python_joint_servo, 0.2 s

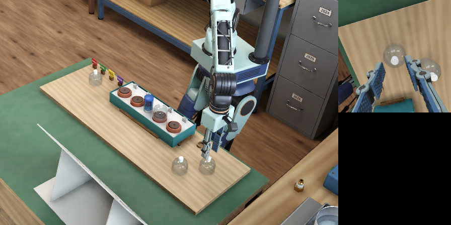R joints -40 44 18 81 -15 58 -42, 393 453 119, 0 0 -100, 97 23 0, 42. Torso joints 423. Base. Camera 1220 1326 1230, -46 -63 -63, -84 53 9
arm.servo_j([-0.692, 0.763, 0.319, 1.406, -0.260, 1.014, -0.740])
arm.gripper.move(0.042)
torso.move(0.423)
base.move(0.000, 0.000, 0.000)

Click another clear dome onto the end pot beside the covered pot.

arm.servo_j([-0.694, 0.779, 0.317, 1.410, -0.266, 0.996, -0.745])
arm.gripper.move(0.035)
